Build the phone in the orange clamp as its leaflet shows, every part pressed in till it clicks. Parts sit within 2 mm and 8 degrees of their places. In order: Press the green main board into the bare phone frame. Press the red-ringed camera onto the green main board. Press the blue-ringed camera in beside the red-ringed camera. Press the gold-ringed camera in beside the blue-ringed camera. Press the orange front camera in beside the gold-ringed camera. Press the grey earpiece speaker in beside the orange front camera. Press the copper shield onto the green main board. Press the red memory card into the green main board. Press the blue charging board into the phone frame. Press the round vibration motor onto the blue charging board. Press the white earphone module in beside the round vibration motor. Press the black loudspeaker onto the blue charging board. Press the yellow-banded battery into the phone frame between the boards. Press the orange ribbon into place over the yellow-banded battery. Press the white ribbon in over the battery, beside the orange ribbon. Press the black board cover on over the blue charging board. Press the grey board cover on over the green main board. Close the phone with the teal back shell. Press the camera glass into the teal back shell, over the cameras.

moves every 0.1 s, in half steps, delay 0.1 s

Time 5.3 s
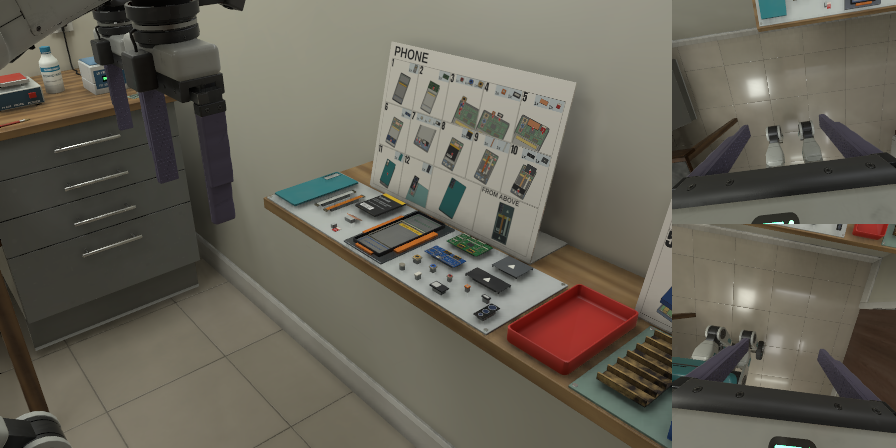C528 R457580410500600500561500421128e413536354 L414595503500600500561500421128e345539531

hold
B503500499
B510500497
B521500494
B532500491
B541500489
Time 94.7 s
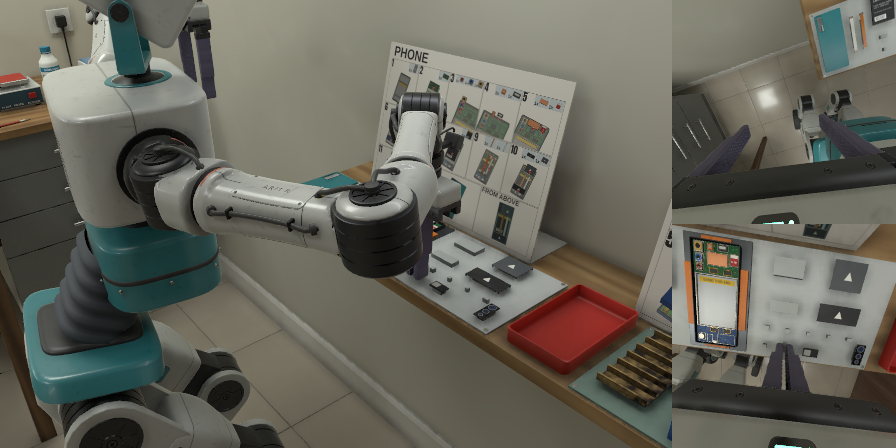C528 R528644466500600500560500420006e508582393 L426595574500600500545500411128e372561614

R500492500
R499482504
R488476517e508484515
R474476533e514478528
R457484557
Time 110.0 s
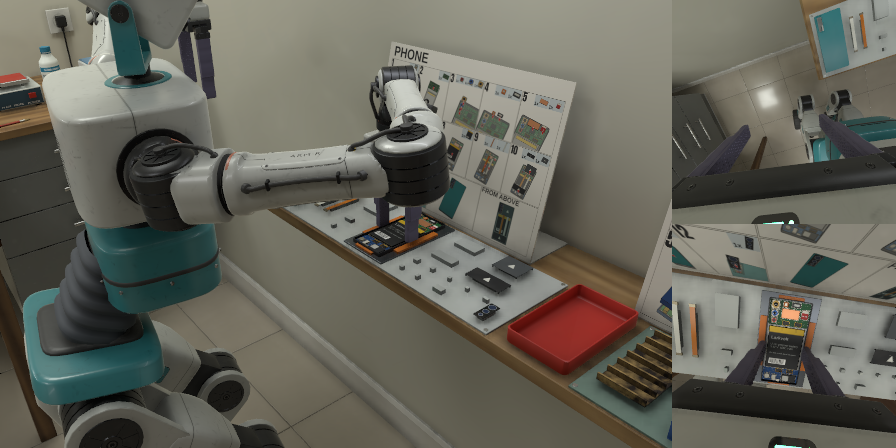C528 R522643500500600500560500420066e520579425 L426595574500600500545500411128e372561614

hold
R500498500
R500496500
R500494500500500500464
hold
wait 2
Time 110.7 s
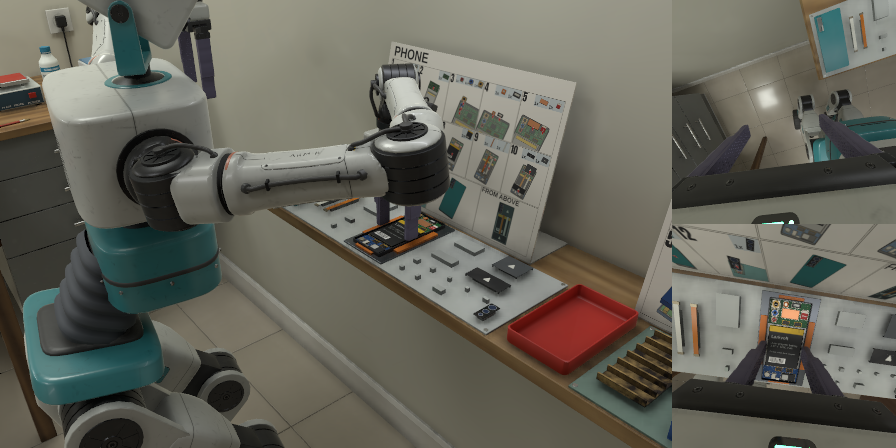C528 R522642500500600500560500420054e520578425 L426595574500600500545500411128e372561614

hold
hold
R500504500
R500508500e499494502
R500510500e499494502
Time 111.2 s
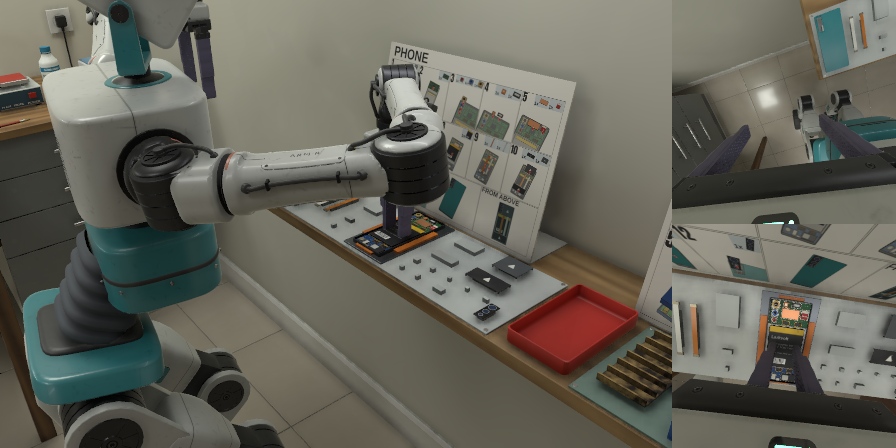C528 R522643500500600500560500420030e520578425 L426595574500600500545500411128e372561614

R500510500e501506498
R500516500e501506498
R500520500e501506498
R500522500e501510503
hold
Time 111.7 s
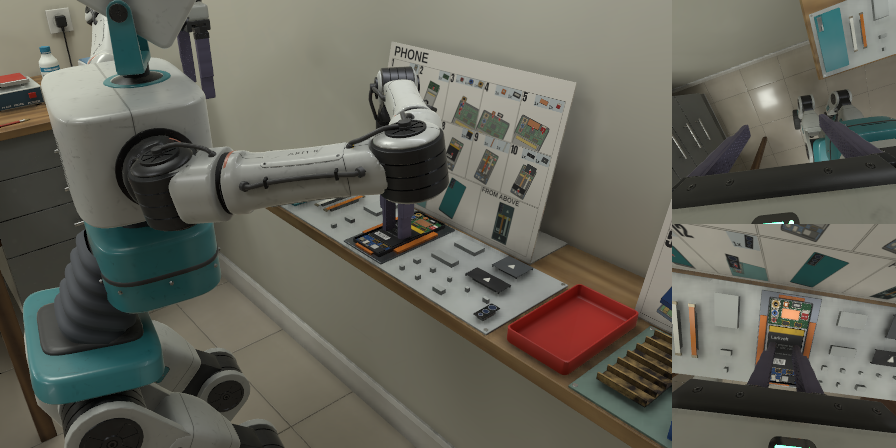C528 R522644500500600500560500420030e520578425 L425595574500600500545500411128e372561614

hold
hold
R500502500
R499484504500500500495
R490472516
R476470532
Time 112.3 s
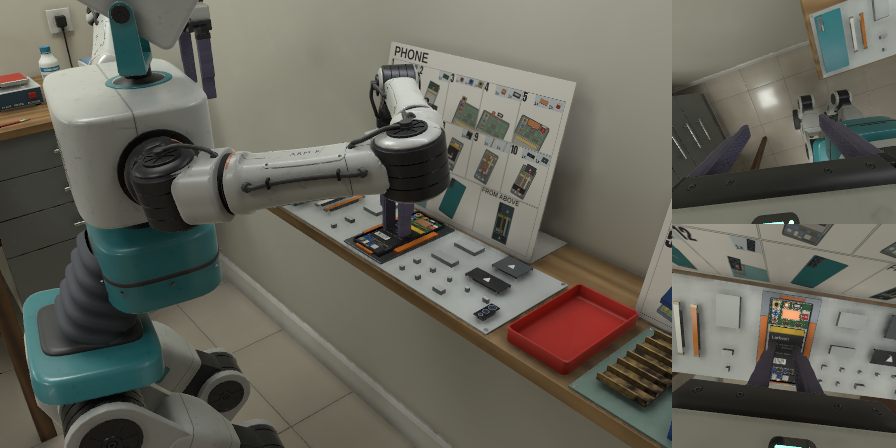C528 R522642501500600500560500420030e520577425 L426595574500600500545500411128e372561614

R461484554
R450496572
R444500578
R442500577
R442500577e487492582
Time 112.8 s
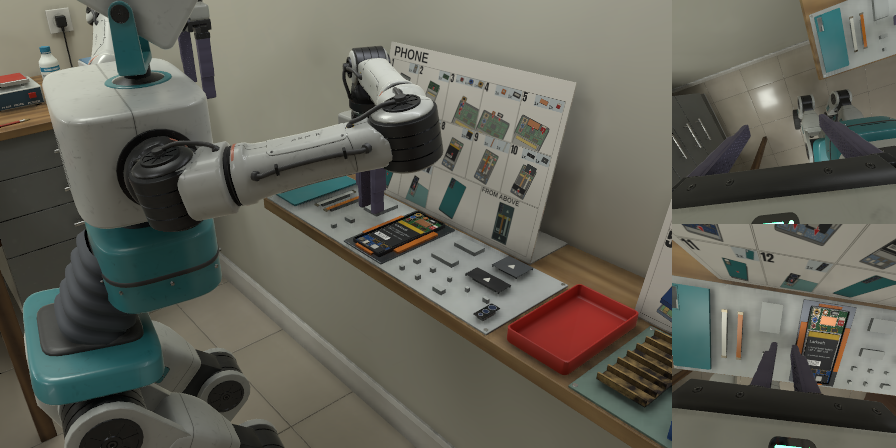C528 R510639518500600500560499420025e520575441 L426595574500600500545500411128e372561614

R445502576e482490578
R456502561
R471504541
R489508521
R499514508
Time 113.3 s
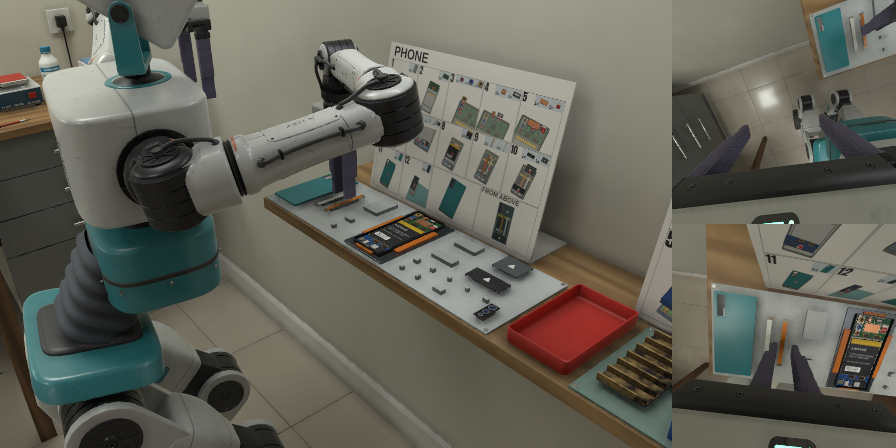C528 R499639534500600499560499420025e516573460 L426595574500600500545500411128e372561614

R503510503
hold
hold
hold
R500510500500500500496
R502518501
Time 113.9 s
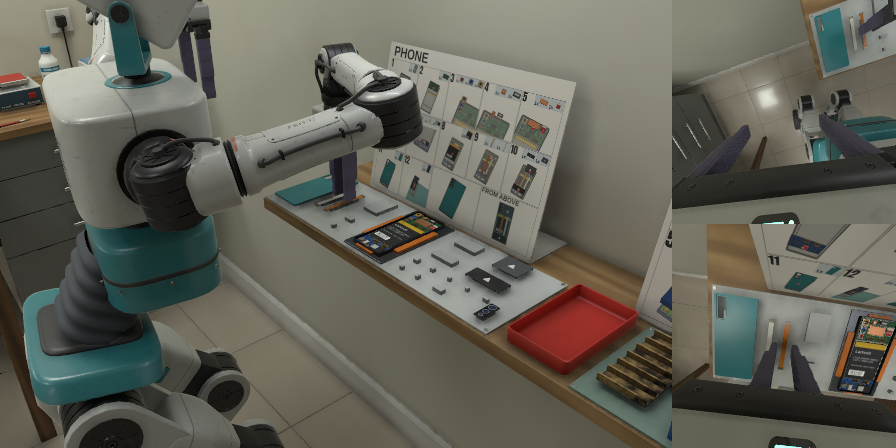C528 R499641535500600500560500420025e516574461 L426595574500600500545500411128e372561614

R502518501
R500512500
R500508500
hold
R500500500
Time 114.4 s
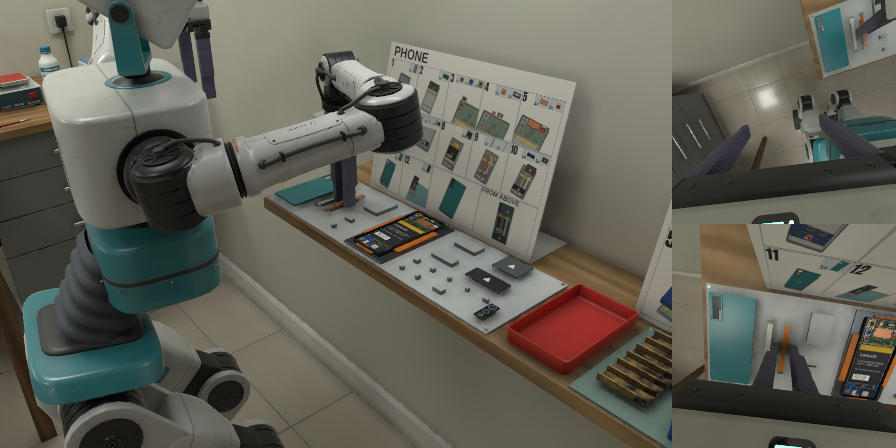C528 R499645535500600500560500420021e516576462 L426595574500600500545500411128e372561614

R500498500500500500487
hold
hold
hold
R500488500
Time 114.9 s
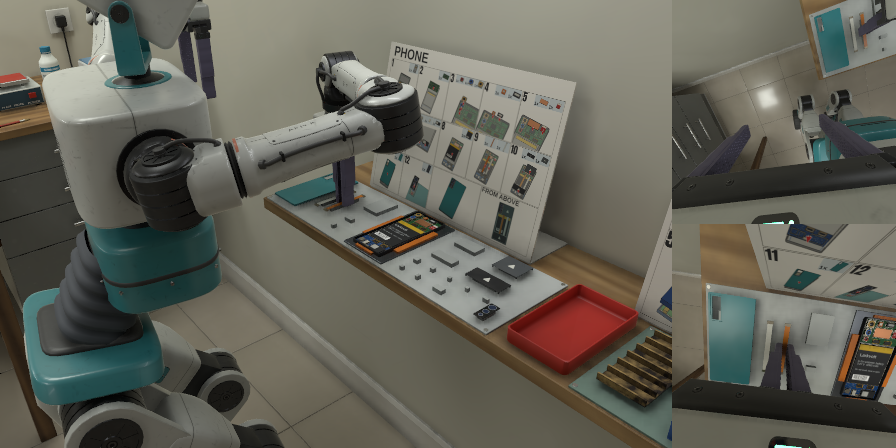C528 R499644535500600500560500420008e516576461 L426595574500600500545500411128e372561614

R501474498
R509470486
R524478468
R537488447
R549496430
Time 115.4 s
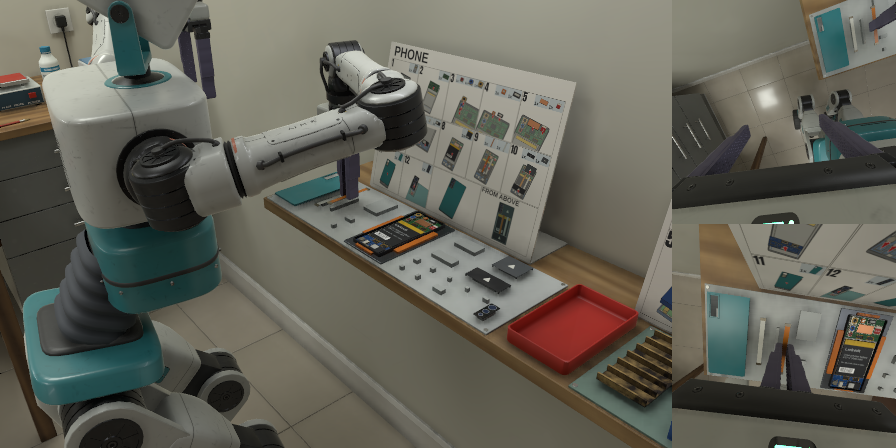C528 R503639530500600500560500420008e517574458 L426595574500600500545500411128e372561614

R554500423
R554500423
R554500423e505502417
R553502425e500502424
R541510440e498506442
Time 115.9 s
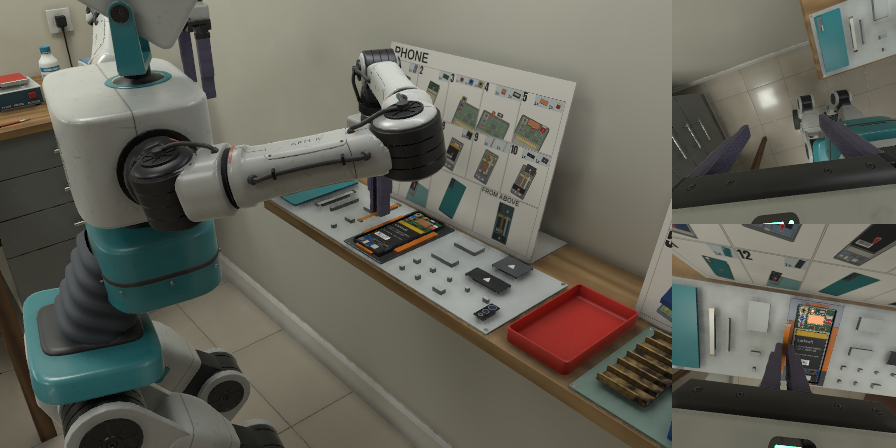C528 R517639509500600501560500420008e521575436 L426595574500600500545500411128e372561614

R529518459
R515518480
R504516493
R500512500
R500508500
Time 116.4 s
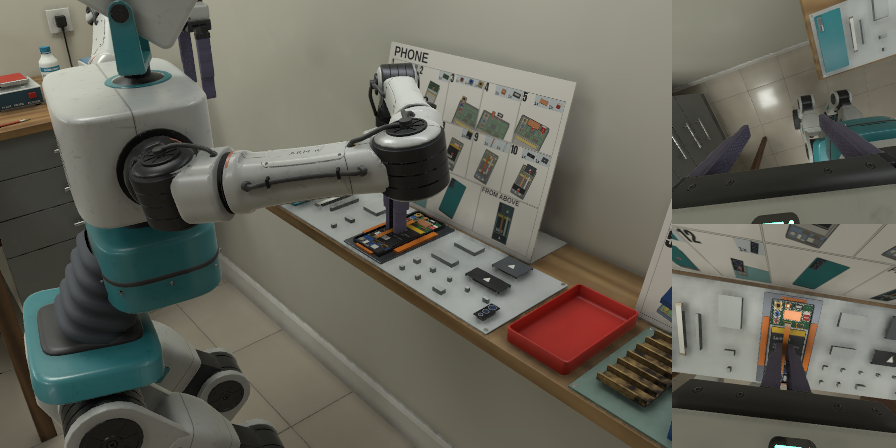C528 R522643501500600500560500420008e520577426 L426595574500600500545500411128e372561614

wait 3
R499500502500500500504
hold
R500500500
hold
hold
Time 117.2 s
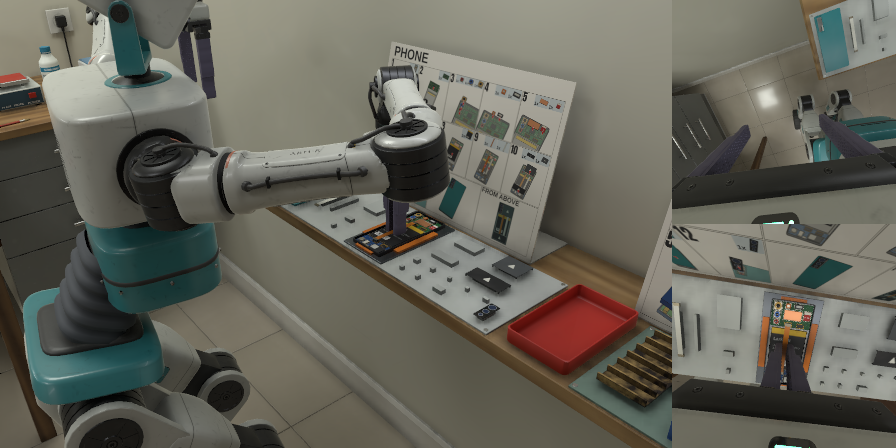C528 R522643501500600500560500420012e520578426 L426595574500600500545500411128e372561614

hold
R500498500
R500494500
R504492495
R511496487
R511502485
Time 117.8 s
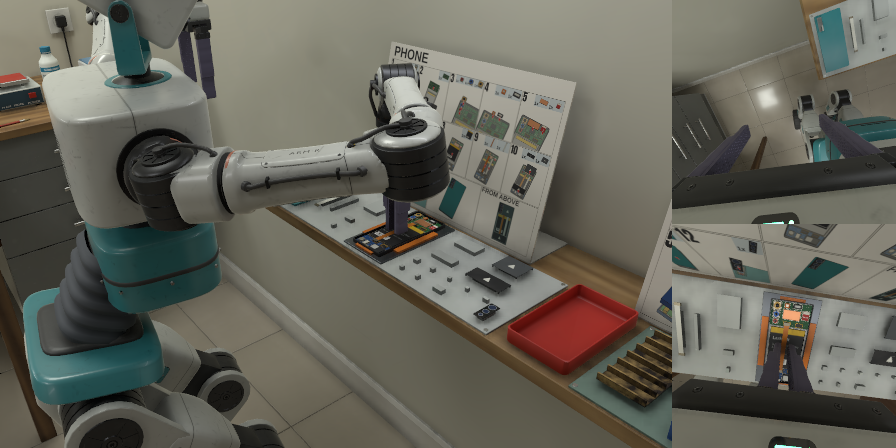C528 R523642500500600500560500420012e520577426 L426595574500600500545500411128e372561614

R505506491
R501510498
R500512500
R500514500
R500518500
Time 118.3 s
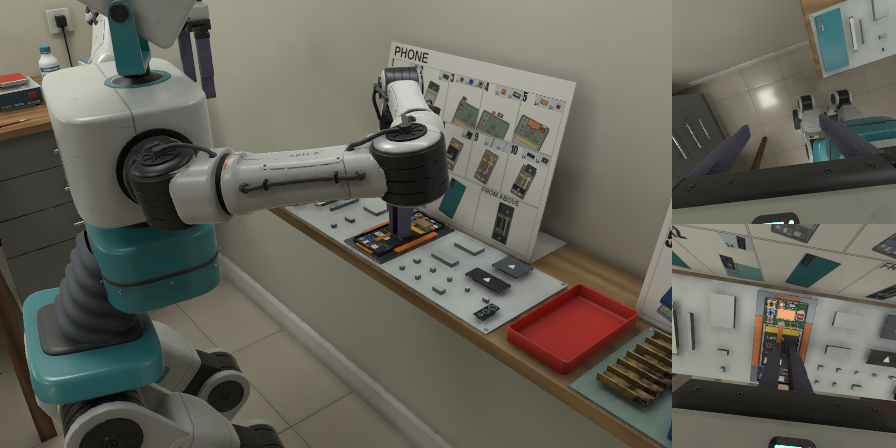C528 R524643499500600500560500420012e520578424 L426595574500600500545500411128e372561614

R501518498
hold
R500518500
hold
hold
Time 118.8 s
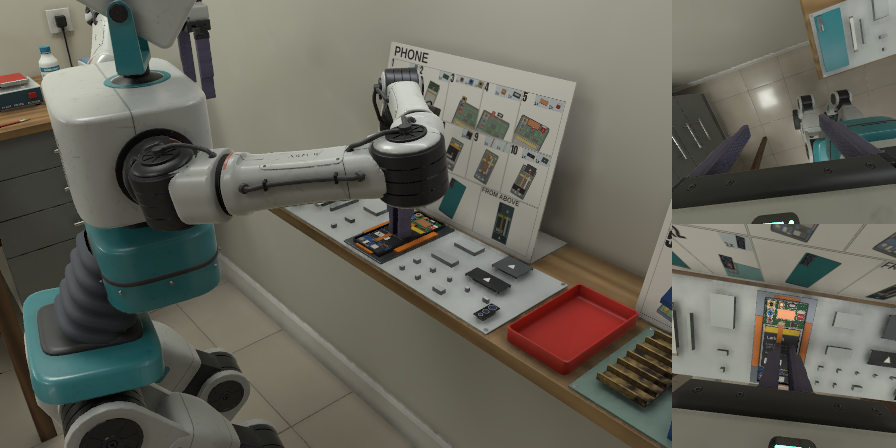C528 R524644499500600501560500420012e520578424 L425595574500600500545500411128e372561614

R501500498
R497484501500500500513
R489474515500500500500
R476474532
R463484553
R449494569
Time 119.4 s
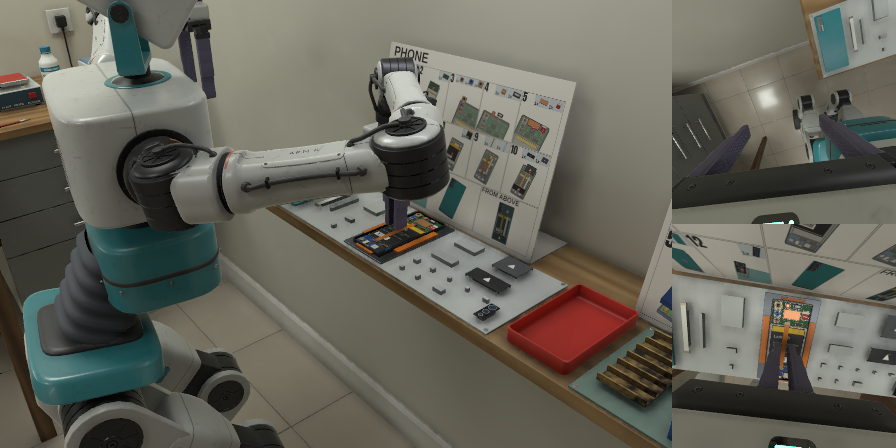C528 R521639502500600500560500420012e520576427 L426595574500600500545500411128e372561614

R445500576e498486582
R445500576
R445500576
R443500576
R443500576
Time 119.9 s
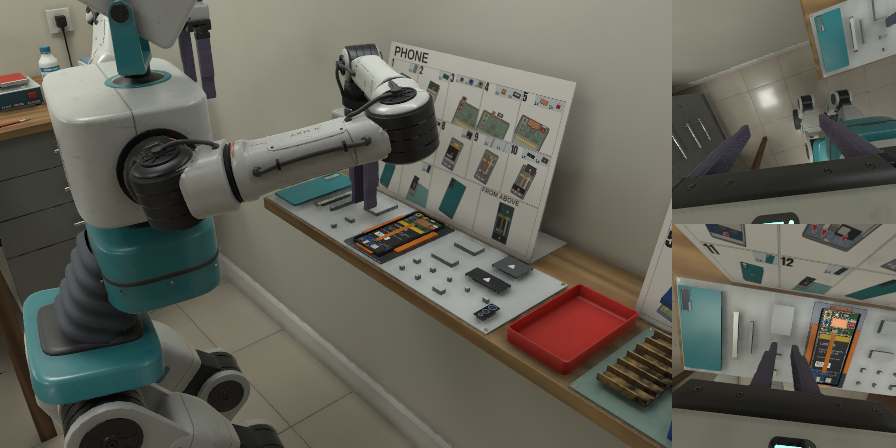C528 R509639520500600500560500420025e519574448 L426595574500600500545500411128e372561614

R446500572
R457502559
R471506541
R488510523
R499514508
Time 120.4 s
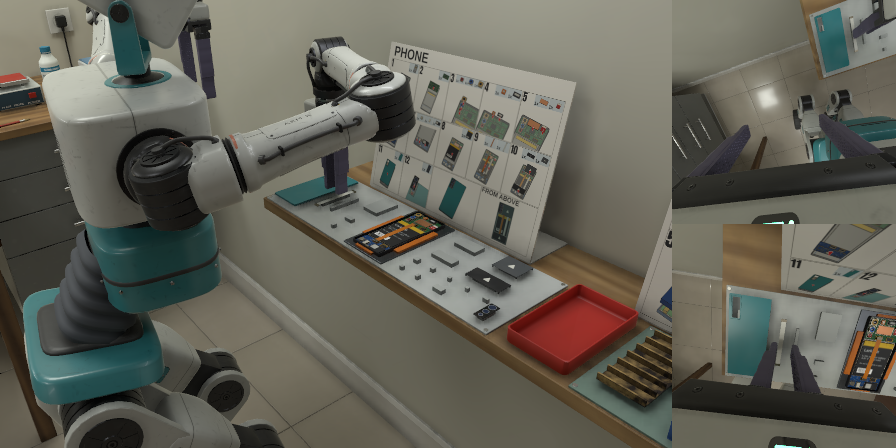C528 R495639539500600499560500420025e514574467 L426595574500600500545500411128e372561614

hold
R502502501
hold
hold
R502510501500500500496
R502518501
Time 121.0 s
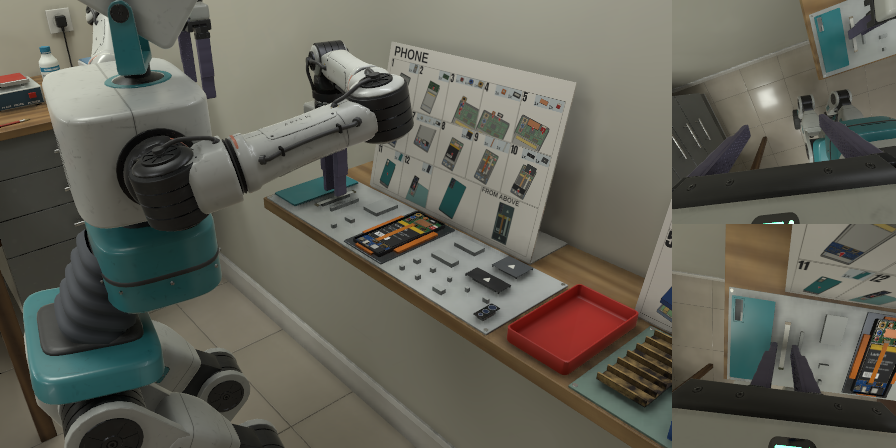C528 R494641541500600500560500420025e514575468 L426595574500600500545500411128e372561614

R502518501
R500514500
hold
hold
hold
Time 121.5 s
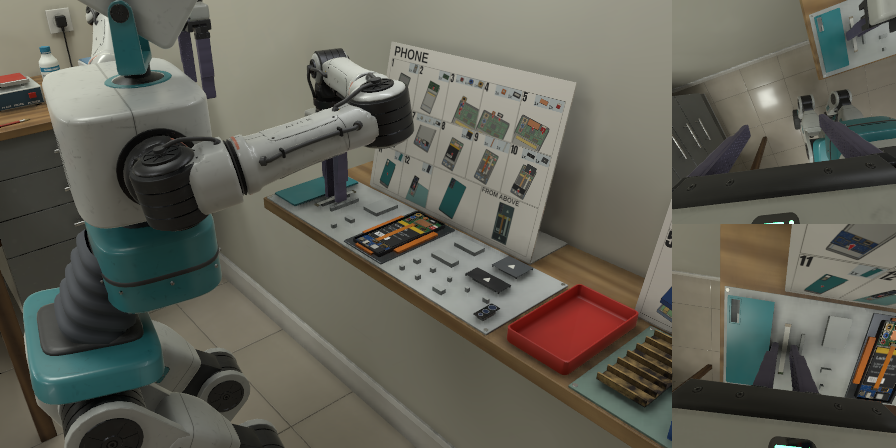C528 R495645541500600500560500420021e514576468 L426595574500600500545500411128e372561614

R500500500500500500487
hold
hold
hold
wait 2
R500486500
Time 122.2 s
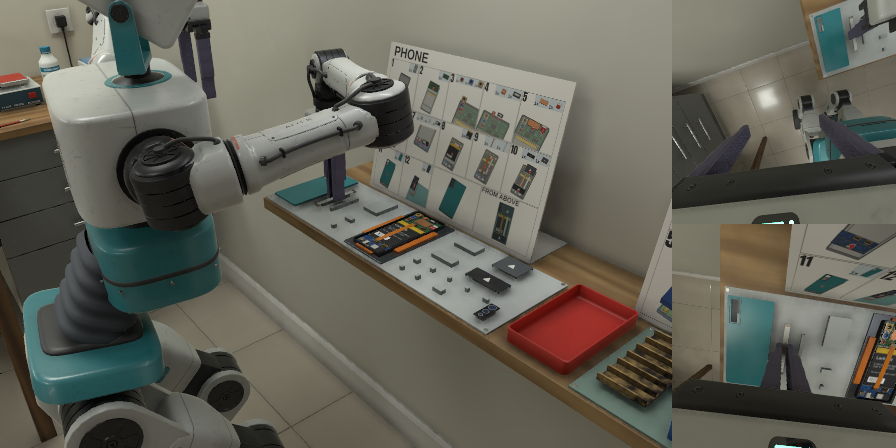C528 R495645541500600500560500420008e514576468 L426595574500600500545500411128e372561614

R501474496
R512472483
R524478466
R539486446
R552496429e524494424
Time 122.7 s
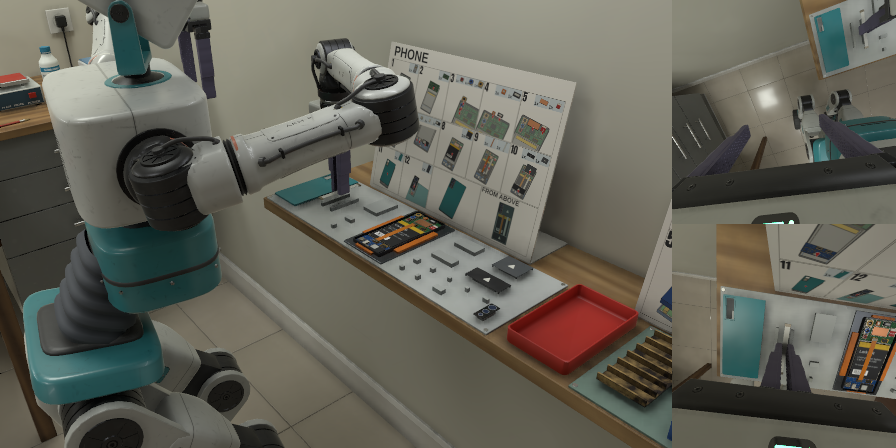C528 R498639536500600500560500420008e515574464 L426595574500600500545500411128e372561614

R557500420
R557500418
R557500418
R559500421
R559500421
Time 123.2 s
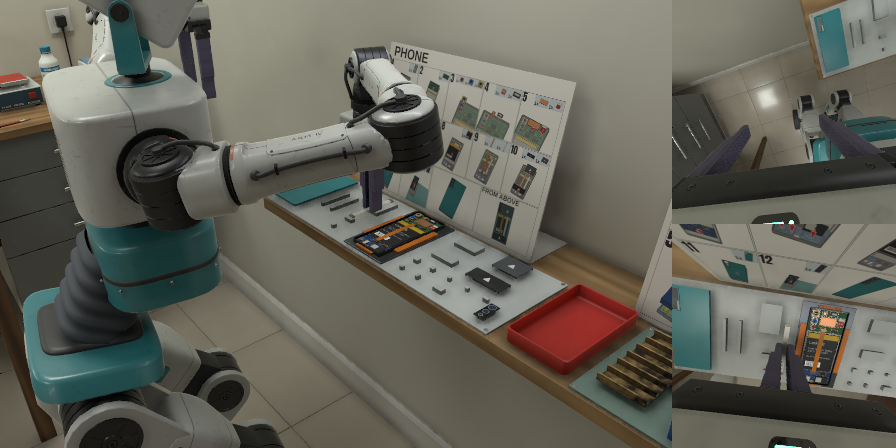C528 R514639514500600501560501420008e520574441 L426595574500600500545500411128e372561614

R556502422
R545510437
R529516457
R513518479
R504516493
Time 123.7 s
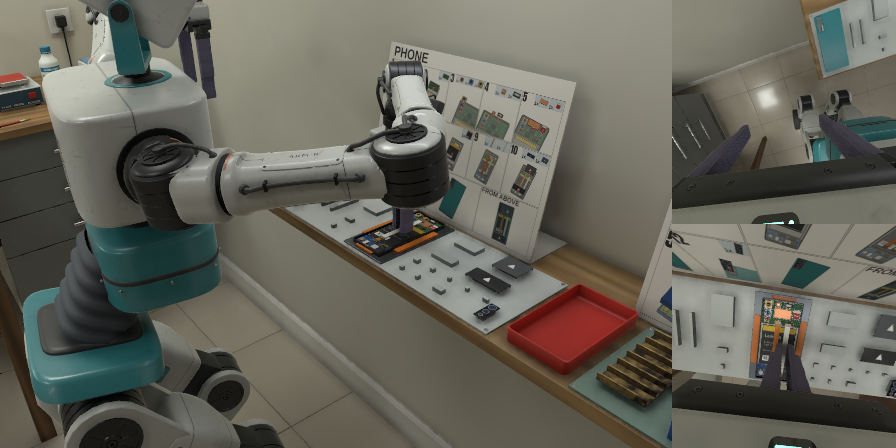C528 R525641497500600501560501420008e520578423 L426595574500600500545500411128e372561614

R502512501
R502508501
R500504500
hold
hold
R500500500500500500505
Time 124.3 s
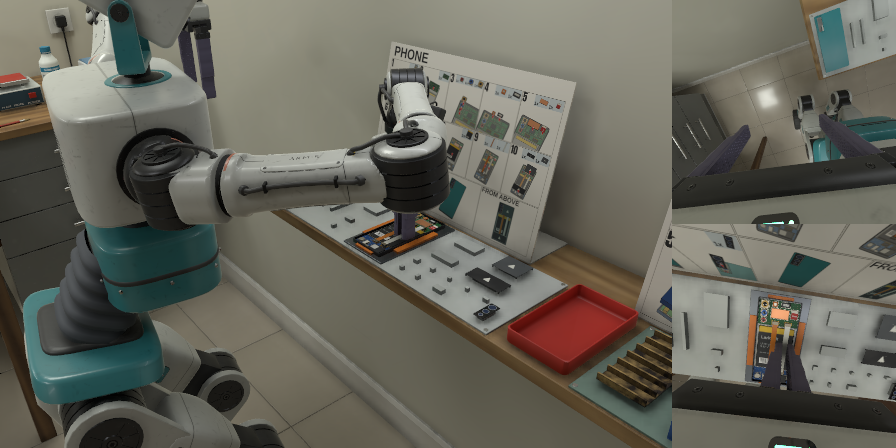C528 R526643497500600500560500420008e520579422 L426595574500600500545500411128e372561614

hold
hold
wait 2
R500496500
R499492502e499488504
R492494510
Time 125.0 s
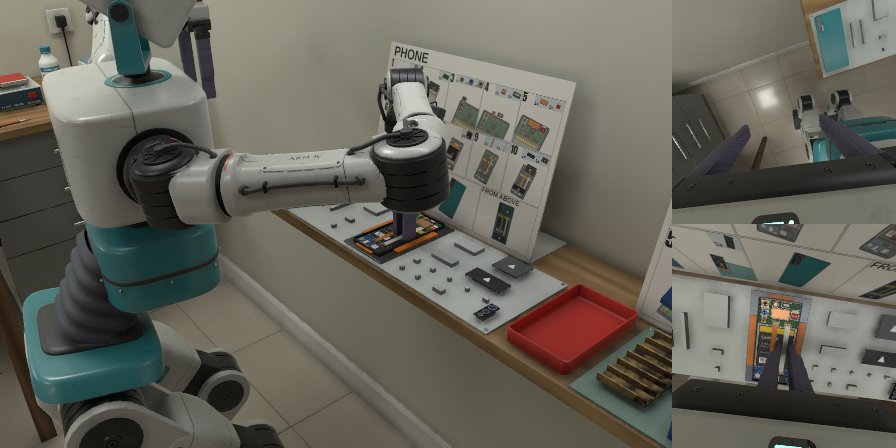C528 R526643497500600500560500420013e520579422 L426595574500600500545500411128e372561614

R487500514
R490504511
R497508503
R500510500
R500512500
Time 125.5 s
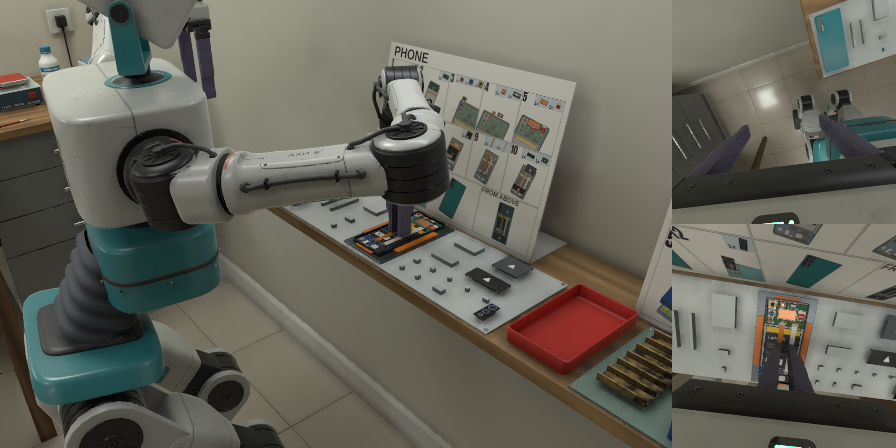C528 R524643499500600500560500420013e520578424 L426595574500600500545500411128e372561614

R500516500
R500518500
R500518500
hold
hold
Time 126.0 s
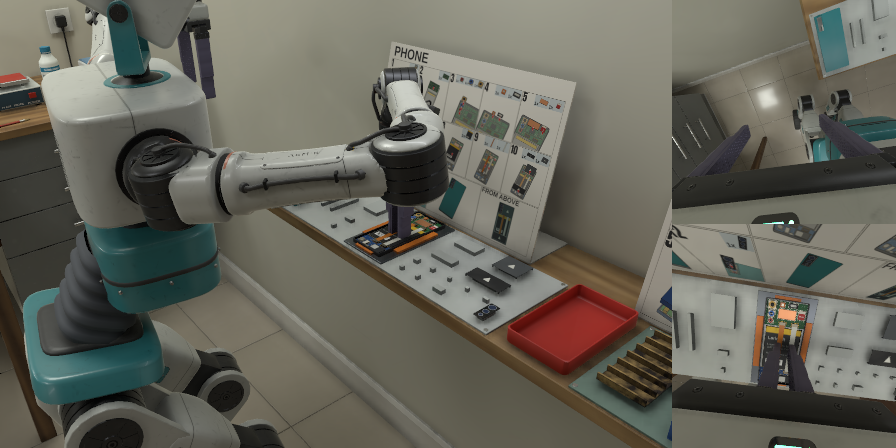C528 R524644499500600500560500420013e520578424 L425595574500600500545500411128e372561614

R500502500
R501486496500500500540
R511474485500500500540
R523472470500500500540
R539484452500500500540
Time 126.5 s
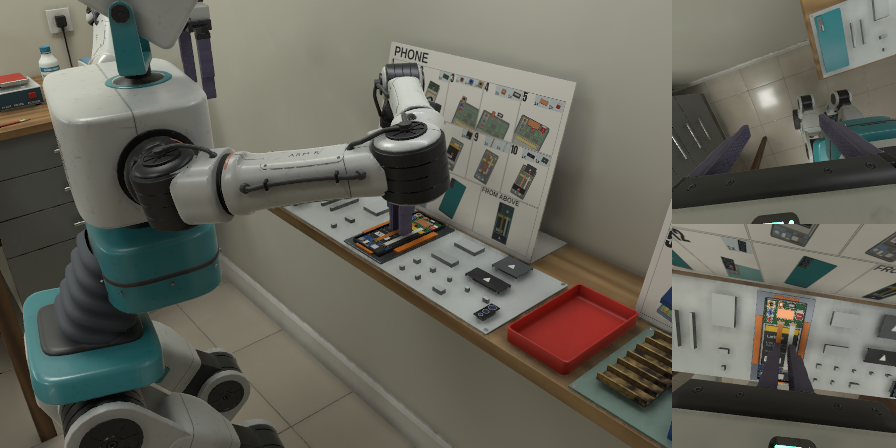C528 R525641498500600500560500420013e520577423 L426595574500600500545500411128e372561614

R553494436500500500540
R558500429500500500540
R559502427500500500532
R559500427e483502452
R558500429
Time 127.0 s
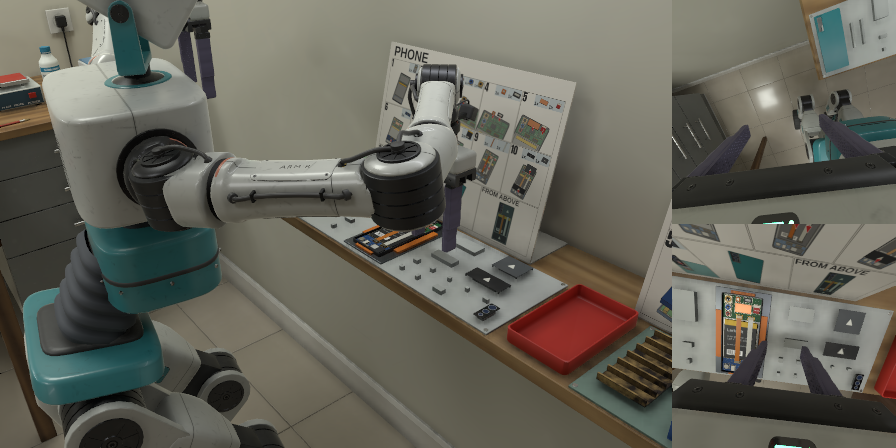C528 R538639481500600501560500420072e516579409 L426595574500600500545500411128e372561614

R558500429
R555500430
R544502445
R532504462
R519510481
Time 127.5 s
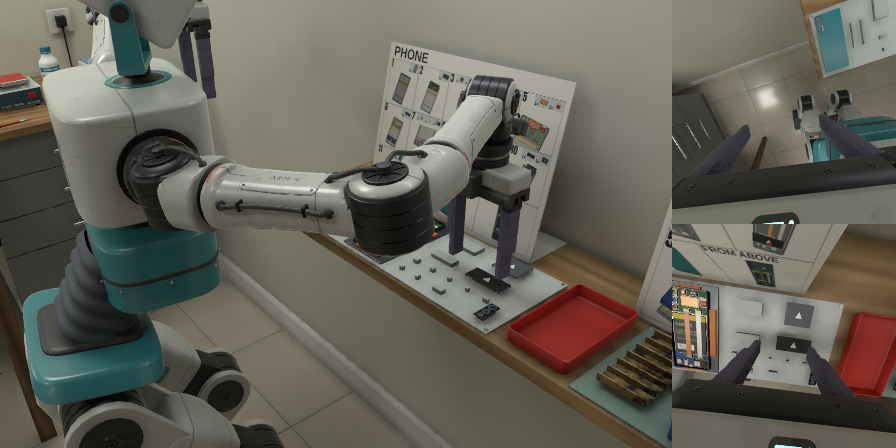C528 R552639463500600501560501420085e512580400 L426595574500600500545500411128e372561614

R510514497
hold
hold
hold
hold
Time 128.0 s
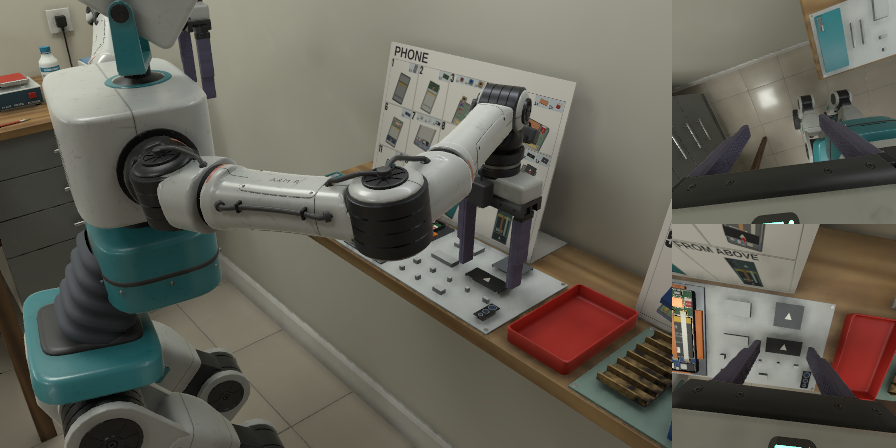C528 R555641460500600500560500420085e512581399 L426595574500600500545500411128e372561614

hold
R499510502500500500497
R499518502
R500518500
R500512500
R500508500
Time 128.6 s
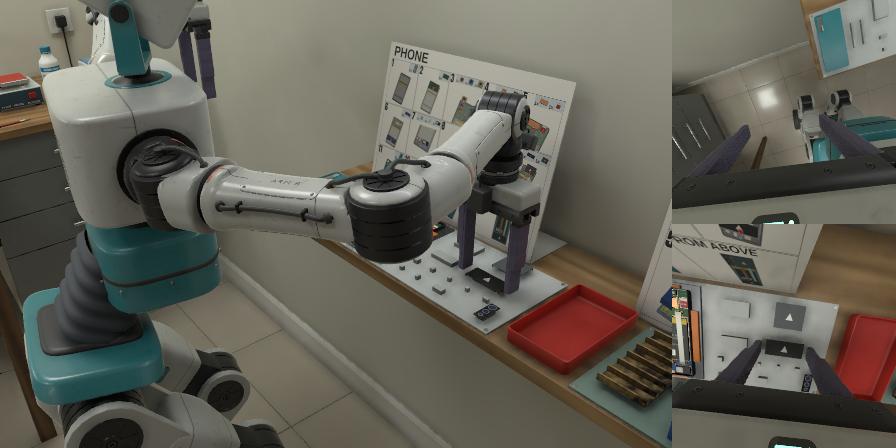C528 R555644461500600500560500420082e512582399 L426595574500600500545500411128e372561614

hold
hold
R500498500500500500485
hold
hold
hold
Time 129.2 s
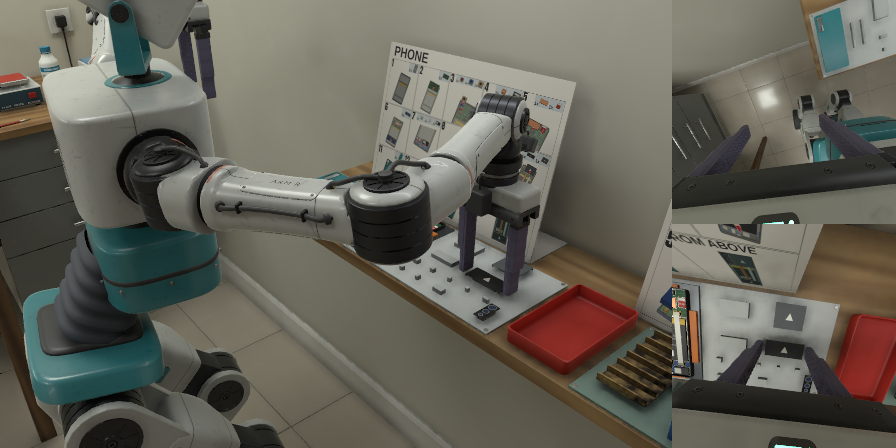C528 R555644461500600500560500420070e512582399 L426595574500600500545500411128e372561614

hold
hold
R500486500
R497474501
R483472511
R467480523
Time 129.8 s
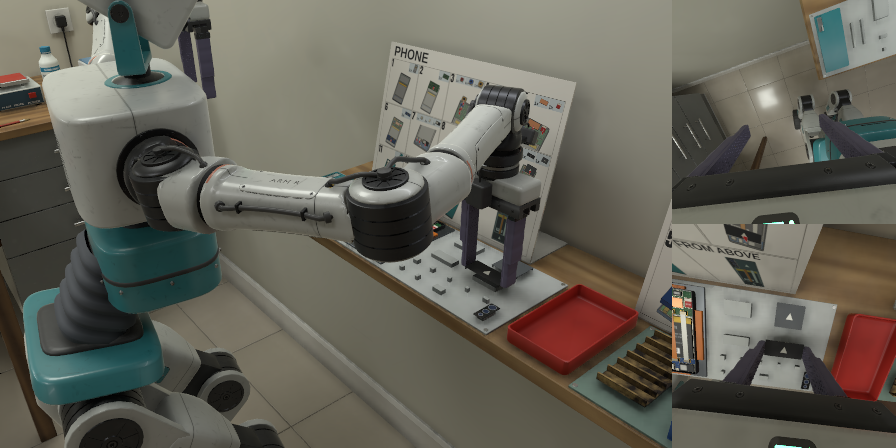C528 R555641461500600500560500420069e512581399 L426595574500600500545500411128e372561614

R445488538e502486507
R426496551
R417500556
R417500558
R419500559
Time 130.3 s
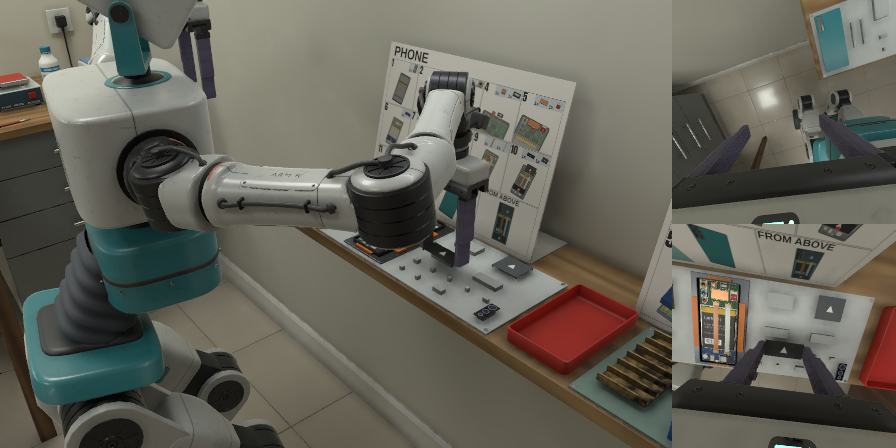C528 R537639473501600500560499420069e513579402 L426595574500600500545500411128e372561614

R419500557
R417500556
R420502555e514486545
R437506544
R456508529
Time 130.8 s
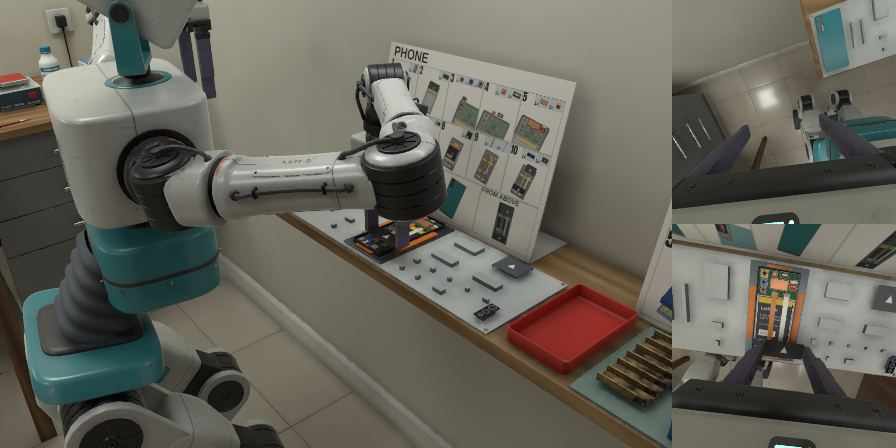C528 R515639489501600500560499420069e517577413 L426595574500600500545500411128e372561614

R478514516
R494516506
R500512500
R501506498
R501504498
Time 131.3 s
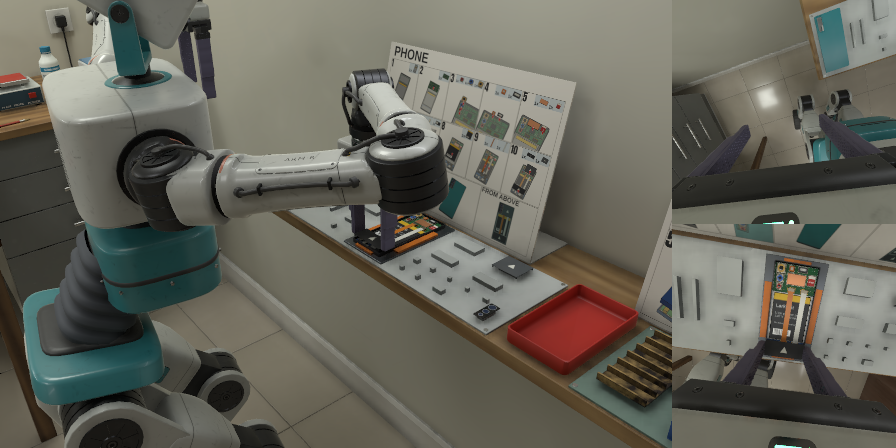C528 R511642492500600500560500420069e518577417 L426595574500600500545500411128e372561614

R500502500
hold
hold
R500502500
R500504500500500500504
R500504500
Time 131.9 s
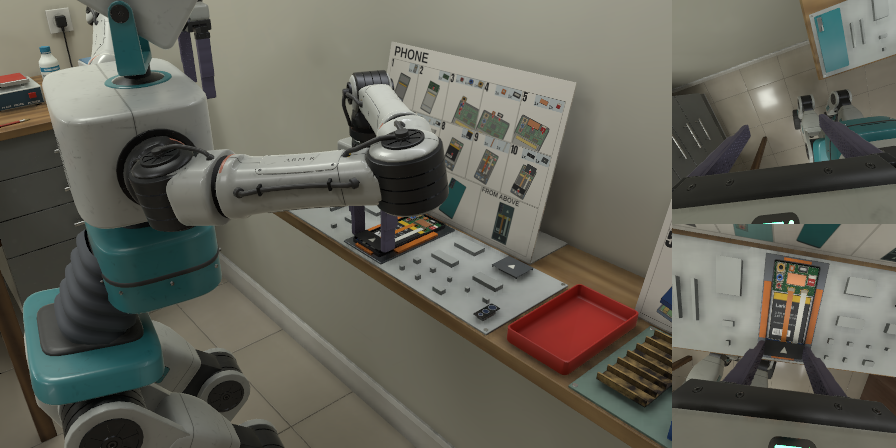C528 R511643492500600500560500420069e518577417 L426595574500600500545500411128e372561614

hold
hold
hold
R500496500
R500494500500500500460
R500494500500500500460
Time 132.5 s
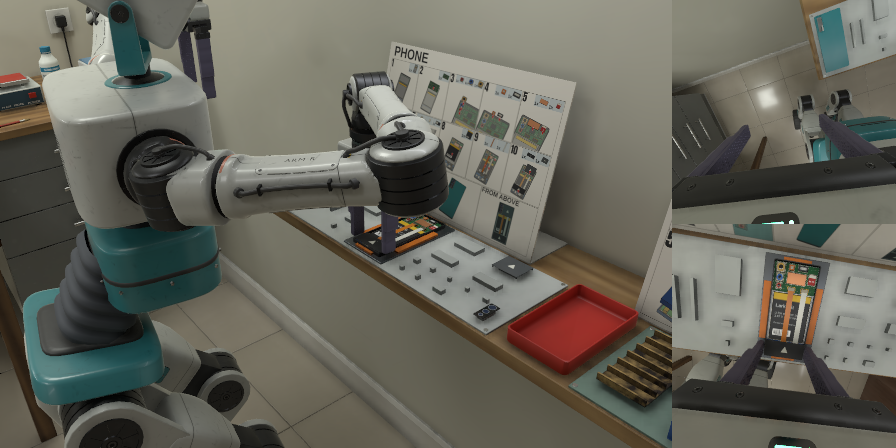C528 R511643492500600500560500420073e518578417 L426595574500600500545500411128e372561614

R500498500500500500460
R500500500500500500460
R500500500500500500472
hold
hold
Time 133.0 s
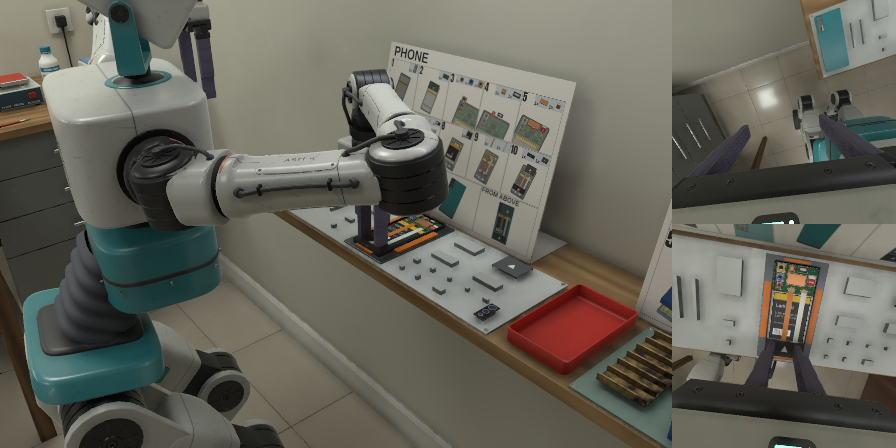C528 R511642492500600500560500420030e518577417 L426595574500600500545500411128e372561614

hold
R500502500
R500504500
R500508500
R500512500
R500512500
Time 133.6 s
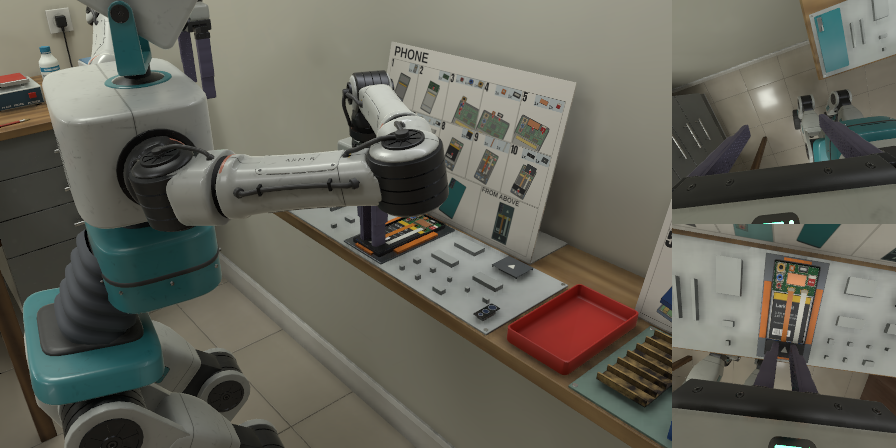C528 R511643492500600500560500420020e518578417 L426595574500600500545500411128e372561614

R500516500
R500520500
hold
hold
R501502498
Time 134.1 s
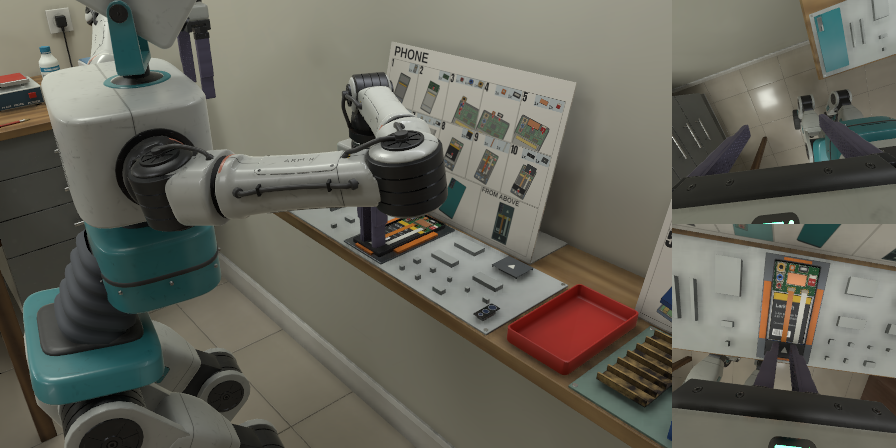C528 R511643492501600500560500420020e519578417 L425595574500600500545500411128e372561614

R503488497499500502540
R515478492500500500540
R534474486500500500540
R558484478500500500540
R578492469500500500528e491500470
